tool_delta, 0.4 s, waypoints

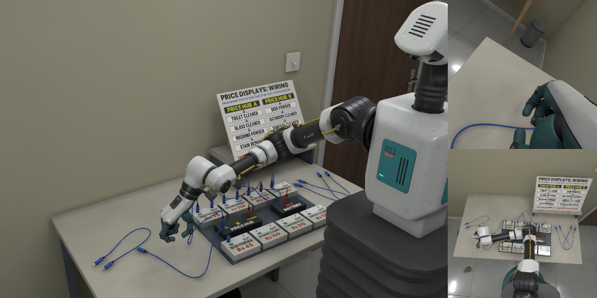R -122 791 1049, 10 100 0, -88 9 -46, 9, tips 18 30 106, 18 65 107, 6 43 74, -10 40 66, -21 38 59. Base. Camera 899, 1 42 91, 100 -2 0

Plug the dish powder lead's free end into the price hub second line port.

R415552495487472452500t500499500i500499500m500500500r500500499l500500500 B500500500
